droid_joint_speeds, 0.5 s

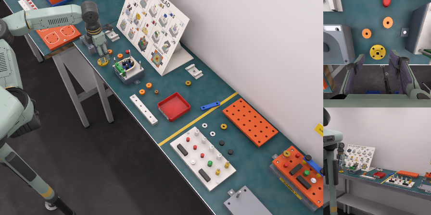R joints -62 110 88 102 70 87 -22, 712 74 58, 0 0 -100, -31 -95 0, 64. Torso joints 568. Base. Camera 48 -783 1144, 44 34 -83, 58 -82 -3

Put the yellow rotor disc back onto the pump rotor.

[0.01, -0.04, 0.06, 0.03, 0.05, -0.05, -0.03, 0.47, 0.000, 0.000, 0.000, 0.000]
